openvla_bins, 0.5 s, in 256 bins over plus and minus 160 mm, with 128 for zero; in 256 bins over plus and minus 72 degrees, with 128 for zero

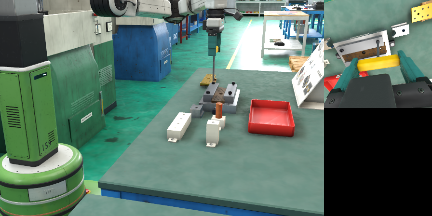R 201 -220 1343, 1 95 31, 32 -30 90, 83. Base. Camera 398, -1 -95 -31

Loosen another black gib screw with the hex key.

128 136 130 128 103 120 199 128 128 128
